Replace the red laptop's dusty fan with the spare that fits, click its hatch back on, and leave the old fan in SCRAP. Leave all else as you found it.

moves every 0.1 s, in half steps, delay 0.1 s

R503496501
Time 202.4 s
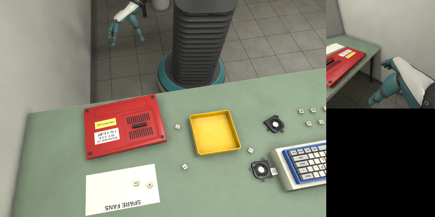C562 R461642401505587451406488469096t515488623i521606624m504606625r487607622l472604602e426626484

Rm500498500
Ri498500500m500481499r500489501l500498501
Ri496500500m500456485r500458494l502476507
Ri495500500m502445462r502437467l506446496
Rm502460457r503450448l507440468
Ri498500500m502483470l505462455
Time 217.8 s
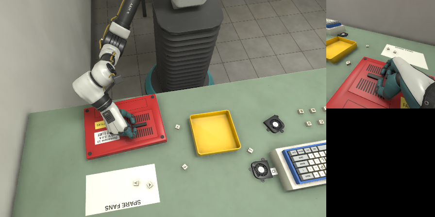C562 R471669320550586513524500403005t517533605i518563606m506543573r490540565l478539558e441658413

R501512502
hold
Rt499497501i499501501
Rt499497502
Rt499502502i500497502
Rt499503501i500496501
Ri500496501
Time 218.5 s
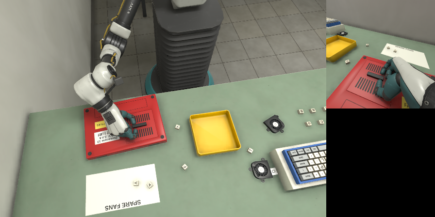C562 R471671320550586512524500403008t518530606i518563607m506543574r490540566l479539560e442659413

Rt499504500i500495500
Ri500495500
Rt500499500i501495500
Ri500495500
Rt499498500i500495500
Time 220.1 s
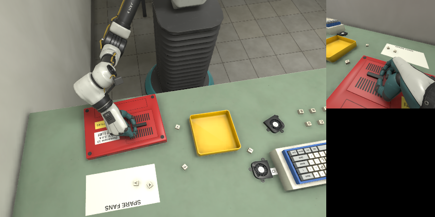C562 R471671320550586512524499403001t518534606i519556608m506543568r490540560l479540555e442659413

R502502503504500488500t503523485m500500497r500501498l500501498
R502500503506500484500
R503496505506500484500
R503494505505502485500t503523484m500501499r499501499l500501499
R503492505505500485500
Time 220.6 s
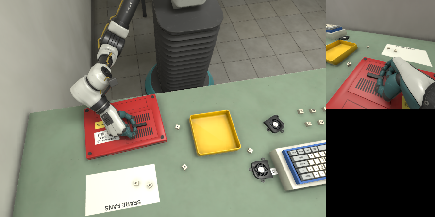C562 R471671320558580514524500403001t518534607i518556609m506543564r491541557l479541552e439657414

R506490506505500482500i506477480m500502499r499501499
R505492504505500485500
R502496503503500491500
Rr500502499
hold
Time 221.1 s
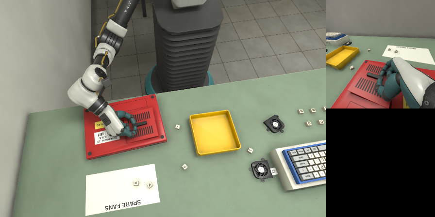C562 R471669320566574516524499403002t519534607i518555609m506545562r490542556l478542551e437656414

hold
R502490503501500504500t502520487i505480484
R502482503499500513500t501517489i504482486
R501470502495498518500t501514491i504485489
R491466501494496520500t500510494i503489492m500500499r500500499l500501499
R465472497495498515500t499505497i501493495r500501499
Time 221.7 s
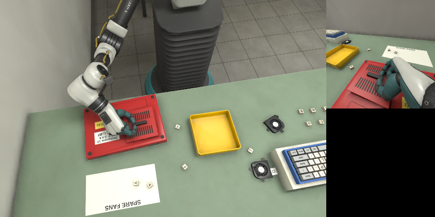C562 R471667320560578515525500403002t519534607i518555609m506546562r490543556l478542551e438656413

R435484492498500508500t499504497r500500499
R409492488i502493495
R395494485m500500501
R393496486r500500501
R404498489t500505497i501491495l501499501
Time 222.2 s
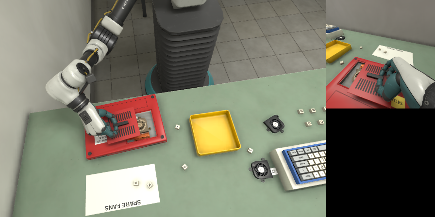C562 R452664317554583514525500403002t518534606i519556609m506545562r490543555l478543550e433647410

R433512493t500506497i501490494
R465528497t501507496
R488532500t501509495i503489492
R497522502t500505497i502492495
R502510503t500503498i502493496
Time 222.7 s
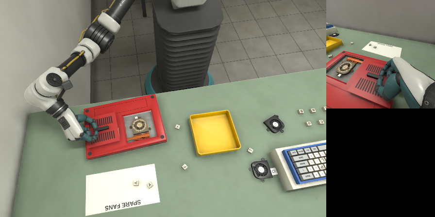C562 R436669315555583514526500403002t518534607i518556609m506545562r490543556l478542551e433640405

Ri501495497
Rt500501499i500498499
R502496503t500499500i499501500
Rt500496501i499503500
Rt500495501i499505500
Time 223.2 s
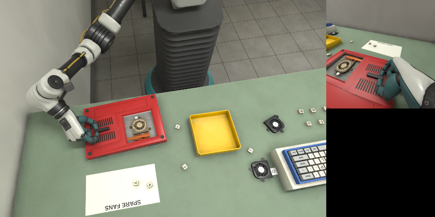C562 R436670315554583514525500403003t518533607i518557608m506546563r490543556l478542551e433641405

Rt500496500
Rt500499499
hold
Rt500502499
Rt500502500
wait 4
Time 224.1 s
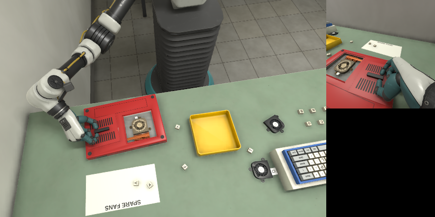C562 R436670315554583514525500403008t518531607i518561608m506546563r490543556l478542551e433641405

Ri499501500
hold
R503496505
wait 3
R501486504t500495500i499508500m500499505r500498503l500498504
R501474504t499496500i498509500m500499506r500499503l500499503
R502460503i499505500m500500506r500498506l500498506
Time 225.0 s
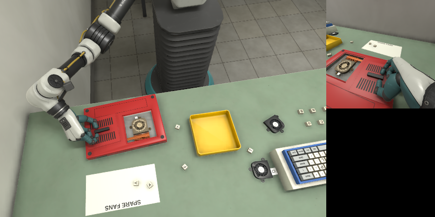C562 R436669315554583514525500403012t518528607i517566608m506545565r490542558l478540553e433641405

R502454503i500500499m500500506r500499504
R502460503i500498500m500499505l501499504
R501470502i500498500m500499504r500500502
R502482503i500499500r500500502l501500502
Rr500500502l500500501
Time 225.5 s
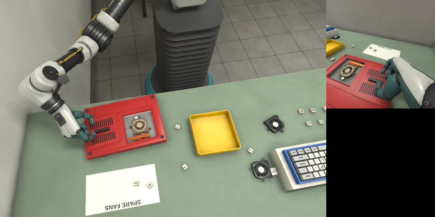C562 R436661315554583514525500403014t517527607i517567608m506544573r490541563l479539559e432638405

Rr500500502
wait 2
Rt500497504i499504506
Rt501487514i498515515
Rt500474517i498529516
Rt500469512i499531508
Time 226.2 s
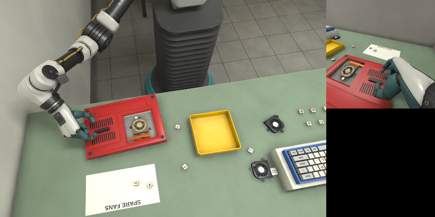C562 R436661315554583514525500403027t518519617i515579620m506544574r490541566l479539559e432638405

Rt499476503
Rt498488499i501508498
Rt498494498
Rt498497499
hold
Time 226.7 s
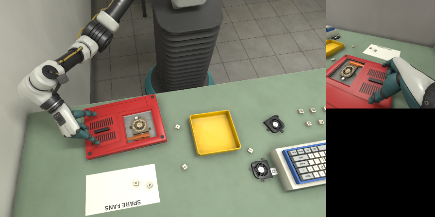C562 R436661315554583514525500403068t516489623i515602625m506544574r490541566l479539559e432638405

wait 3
R505488504500504500500t500515501i500492500
R509480503501510502500t500517501i500489500
R517482508499520503500t500514501i500490500
R525486510499530503500t500503500i500499500
R529490512501536502500t500511500i500490500m500500499r500500499l500500499
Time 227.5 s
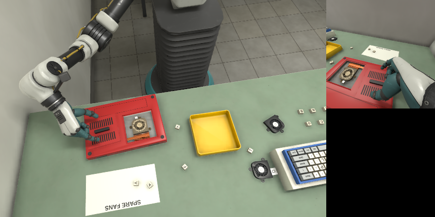C562 R438658315554583510518500402048t515504624i515591625m506544574r490541566l479539559e429640408

R533490510500536500500t500506500i500496500m499500500r500499500l501500500
R534492509500536500500t500512500i500490500m500500498r500500499l500501499
R535492510500536500500t500496500i500503500m500500501r500500501l500500501
R535492510501538502500t500494500
R535492510501538502500
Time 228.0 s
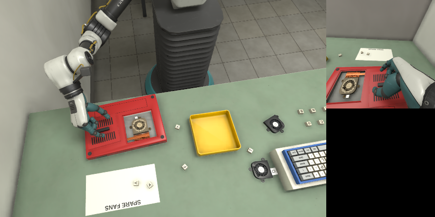C562 R446657317554584493485501401035t515513625i515583626m506544573r490541565l478539559e425648420

R534492509501538502500
R534494509501538502500
R534494509501538502500
R534496509501538502500
R534496509501538502500
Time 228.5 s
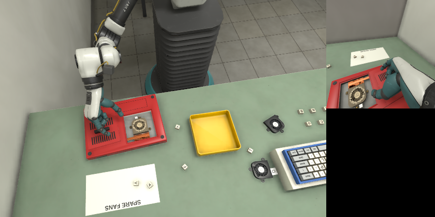C562 R455656318547585476452501412044t515506624i515587626m506544574r490540566l478539560e435659420

R534496509501536502500
R534498509501536502500
R534498509501538502500
R536500508501538502500
R536500508502536503500
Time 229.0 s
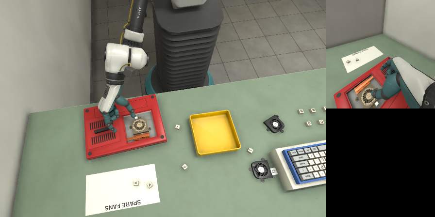C562 R463656320536585462425502434044t515506624i515587626m506544574r490540566l478539560e462670414

R536500508502538503500
R534498509502538503500
R534500509501536502500
R530500506499532503500
R525500505499526503500
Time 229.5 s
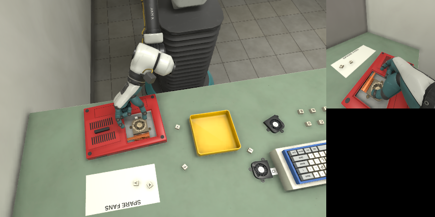C562 R471657321520586453407501463044t515506624i515587626m506544574r490540566l478539560e488670411

R517496503501518502500
R509496503
hold
hold
hold
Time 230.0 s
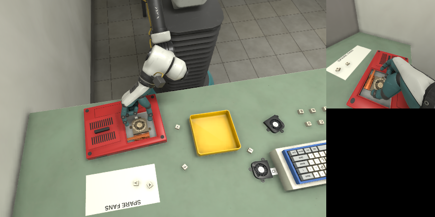C562 R474657321512587451403500476044t515506624i515587626m506544574r490540566l478539560e496669411

R499512503
R499528503
R501538504
R501538504
R501534504
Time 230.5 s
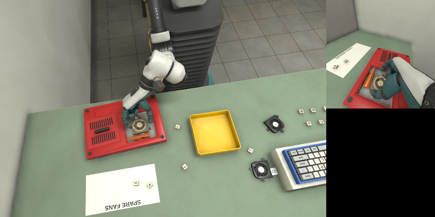C562 R474664322512587452403500476044t515506624i515587626m506544574r490540566l478539560e495671414

R499526503
R501518502
R501514502t500505500i500496500
R501508502
R501502502t500505500i500496500
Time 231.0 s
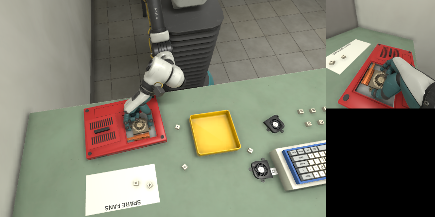C562 R474670322512587452403500476043t515507624i515587626m506544574r490540566l478539560e494674418

Rt500504500i500496500
Ri500496500
Rt499499500i499500500
Rt500503500i500497500m500500499l501500499
Rt500508499i501492499m500500497r500500497l501500497
Rt500510499i501490499
Rt500511499i501490499m500500497r500500497l501500497
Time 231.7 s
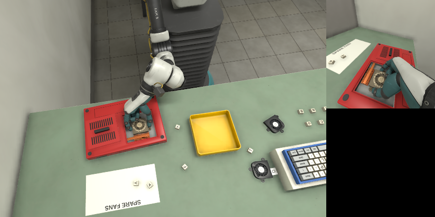C562 R474671322512587452403500476036t516512624i515581626m506544573r490540565l479539559e494674418

Rt500511499i500490499m500500497r500500497l501500497
Rm500500497
Rt500511499m500500497r500500497l500500498
Rm500500497r500500497l500500498
R500496500
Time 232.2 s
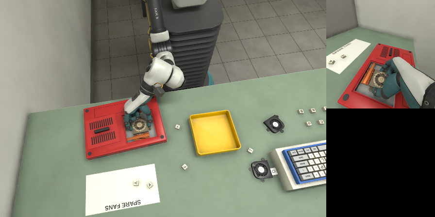C562 R474671322512587452403500476035t515512624i515581625m506544568r491540560l479539554e494674418

Rm500500497r499501498l500501498
hold
hold
R501482502m500501498r500501498l500501499
R502464503
R500446507494500499500
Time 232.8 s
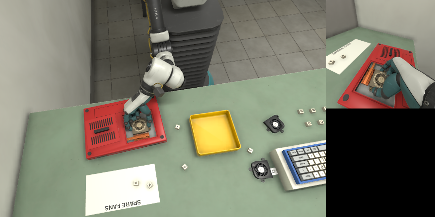C562 R474670322512587452403500476035t515512624i515581625m506544564r490541557l479540552e494674417

R497440514489502498500r500502499l500501499
R491438523481502496500
R489442531472504494500
R487444535468504495500
R487446535467504493500
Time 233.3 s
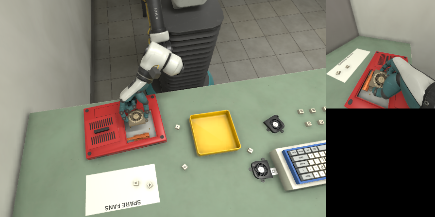C562 R472655325514579440403500478035t515512624i515581625m506545563r490543556l478542550e494674417

R488448532470504494500
R490454528472504494500
R494464523478504495500
R497474517485502495500
R498486508
